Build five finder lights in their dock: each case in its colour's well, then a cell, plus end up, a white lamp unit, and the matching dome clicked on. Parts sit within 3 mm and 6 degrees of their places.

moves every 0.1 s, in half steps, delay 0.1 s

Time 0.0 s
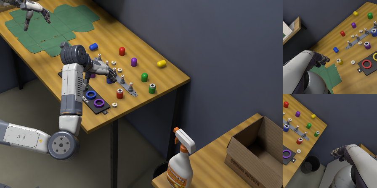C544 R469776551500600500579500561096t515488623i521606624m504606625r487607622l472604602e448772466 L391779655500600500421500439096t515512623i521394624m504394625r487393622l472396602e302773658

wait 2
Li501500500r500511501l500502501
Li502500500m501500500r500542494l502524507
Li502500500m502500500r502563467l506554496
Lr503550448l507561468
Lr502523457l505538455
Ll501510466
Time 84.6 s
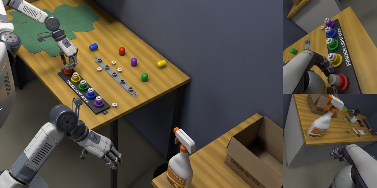C544 R479776457500600500599500487096t515488623i521606624m504606625r487607622l472604602e403772412 L424834650498600501420498561028t515475624i524431626m506432625r490458559l478459554e337745670

L500496500t500503500i500497500m500496500r500501503l500500503
L502476501r500500502l500500502
L509460503t500503500
L540464518500506500500r500500502
L578486536500510500500r500500502l501500501
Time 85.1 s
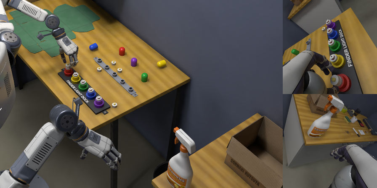C544 R479776457500600500599500487096t515488623i521606624m504606625r487607622l472604602e403772412 L425831650498600501420498561034t515477624i524428626m506428625r490459564l478461558e336744669

L607508551498514499500
L615520553498514499500
L615522553499516497500r500500501
L612520550501516498500
L611520552501516498500
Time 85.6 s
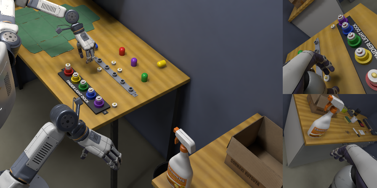C544 R479776457500600500599500487096t515488623i521606624m504606625r487607622l472604602e403772412 L450832662499600500428499570034t515478624i524428626m506428625r490459566l479461559e362757679

L611522552501514498500
L609524551501512498500
L602526549500512500500
L578526538500510500500
L555524526501508498500
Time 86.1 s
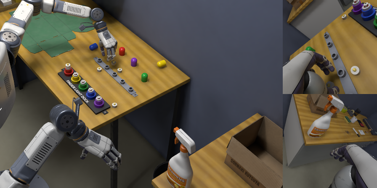C544 R479776457500600500599500487096t515488623i521606624m504606625r487607622l472604602e403772412 L473837672500600500436500577035t515478624i524428626m506428625r490459566l479461559e384767679

L527518514
hold
hold
hold
hold
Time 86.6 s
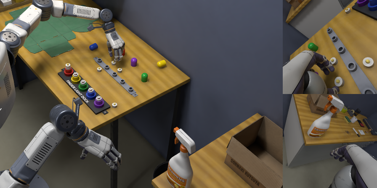C544 R479776457500600500599500487096t515488623i521606624m504606625r487607622l472604602e403772412 L481840676501600500439500579035t515478624i524428626m506428625r490459566l479461559e393771677

L499518502
L499534502499498502500t500495500i500506500m500505500
L497544501
L500540500i500506500m500505500
L500526500t500496500i500506500m500505500
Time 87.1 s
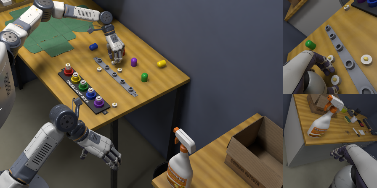C544 R479776457500600500599500487096t515488623i521606624m504606625r487607622l472604602e403772412 L480846676500600500438500579026t515474624i524433626m506432625r490459566l479461559e395772677

Lt500496500i500506500m500505500
Lt500496500i500506500m500505500
L500500500t500501500i500502499m500505500
Lt500496499i500503499m500501499
Lt501489497i499505498m500502498r500500498l500500498
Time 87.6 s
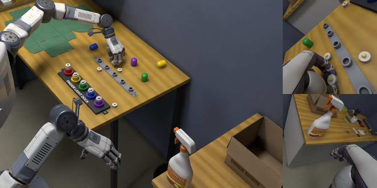C544 R479776457500600500599500487096t515488623i521606624m504606625r487607622l472604602e403772412 L480848676500600500438500579019t515473625i524439626m506438626r490459566l479461559e396773677

Lt502485496i499506498m500503498r500500497
Lm500505498l500500497
Li499507498m500506498r500500497
Lr499500497l501499498
Ll501499498
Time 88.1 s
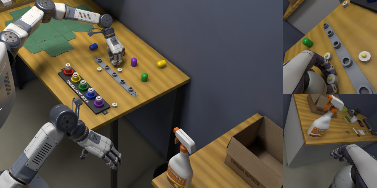C544 R479776457500600500599500487096t515488623i521606624m504606625r487607622l472604602e403772412 L480849676500600500438500579016t515470624i524440625m506438625r491459562l479461556e396773677

L497490497500502500500t501488497r500500497l500499498
L490472492500506500500t501487497i498507498m500506498l500500498
L472454477500514500500r500499497l500500498
L448448456500524500500l500499498
L427454436500534500500
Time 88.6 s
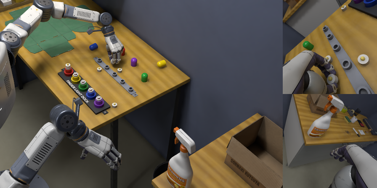C544 R479776457500600500599500487096t515488623i521606624m504606625r487607622l472604602e403772412 L477843673500600500443500582016t515470624i524440626m506438625r490459558l479459553e390769678

L416462426500540500500t502487496i499508497r500499498l500499499
L413470423500542500500
L411472422499542502500
L411474422499542502500
L409474421499542502500e451484502
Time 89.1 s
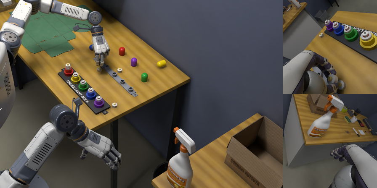C544 R479776457500600500599500487096t515488623i521606624m504606625r487607622l472604602e403772412 L457834656500600501472499596015t515470624i524440625m507438625r490458556l478458551e376762680

L412476424497542501500
L416478426497540501500
L426488438499534502500
L445498453499526502500
L466504471497516501500
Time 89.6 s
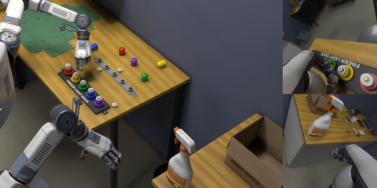C544 R479776457500600500599500487096t515488623i521606624m504606625r487607622l472604602e403772412 L439830640500600501502499600015t515470624i524440625m507438625r490458556l478458551e367759680

L486504486497508501500
hold
hold
L502500501500500500500
L500502500
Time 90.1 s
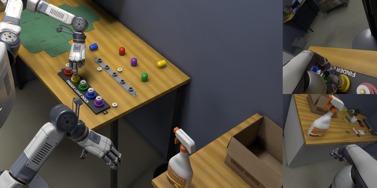C544 R479776457500600500599500487096t515488623i521606624m504606625r487607622l472604602e403772412 L435830636499600500509500600015t515470624i524440625m507438625r490458556l478458551e366759680

L500504500496500494500
L498510499493500489500
L498514499
L498516499
L500518500
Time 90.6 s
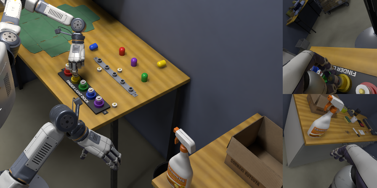C544 R479776457500600500599500487096t515488623i521606624m504606625r487607622l472604602e403772412 L434832636504600497510503599015t515470624i524440625m507438625r490458556l478458551e365758680

L502518501t503487496i498507498m499507497r499499500l500500499
hold
hold
hold
L500502500
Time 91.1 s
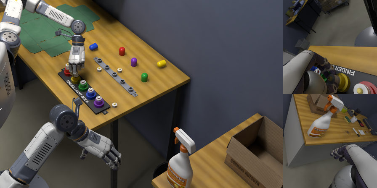C544 R479776457500600500599500487096t515488623i521606624m504606625r487607622l472604602e403772412 L435835636504600497510503599015t516470624i524440625m506438625r489457556l478458551e365759680

hold
hold
Lt500493498i499504499m500503499
Lt500499500i500501500m500501500
Lt500502500i500498500m500498500
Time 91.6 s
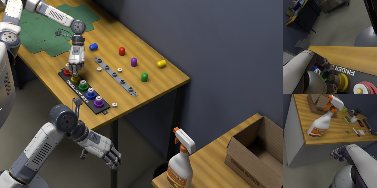C544 R479776457500600500599500487096t515488623i521606624m504606625r487607622l472604602e403772412 L435835636504600497510503599017t516471624i524439626m506438625r489457556l478458551e365759680

Lt500503500i500496500m500496500
Lt500504500i500495500m500495500
hold
Lt500501500i500495500m500497500r500502503l501501504
Lt499500500i500497500r501503504l500501503
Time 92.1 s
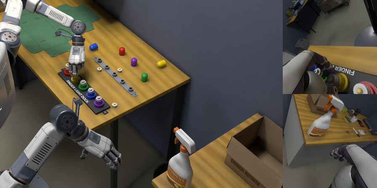C544 R479776457500600500599500487096t515488623i521606624m504606625r487607622l472604602e403772412 L435835636504600497510503600026t516475624i524434626m506433625r489457556l478458551e366759680

L500490500t499503500i500495500m501496500r500502506l501502505
L500474500l500501502
L510460508500496500500r500500503l500500502
L527458525500486500500r500500502l500500502
L548474544499474502500r500500502
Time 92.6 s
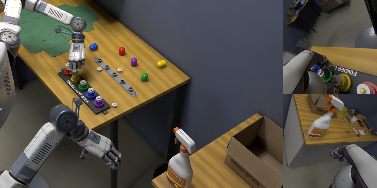C544 R479776457500600500599500487096t515488623i521606624m504606625r487607622l472604602e403772412 L437829638505600497506502600034t515477624i524428626m507429625r490460563l478460556e364758680

L564500559501468504500r500500502
L574522566502464505500r500500502l501500502
L578536568503462503500
L574540566503462503500
L569542563501464503500l500501501
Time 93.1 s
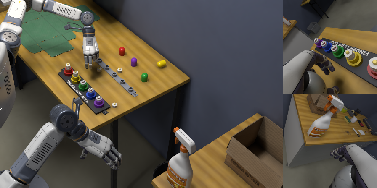C544 R479776457500600500599500487096t515488623i521606624m504606625r487607622l472604602e403772412 L453833653502600499477501597034t515478624i524428626m507429625r490460566l479460559e373762680

L560538553501470503500
L544536539502478501500
L524526523502488501500
L509514510
hold
